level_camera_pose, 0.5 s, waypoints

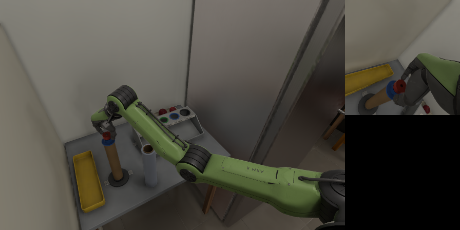R -235 519 503, 1 100 5, -88 -2 48, 25, tips 15 18 124, 16 72 125, 6 43 74, -10 40 66. Base. Camera 813, 1 64 77, 100 -2 0
R441630376501600505412498548025t500500500i500500500m500500500r500500500 B500500500

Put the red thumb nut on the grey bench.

R441629376502600505412500547025t500503500i499500501r500500501
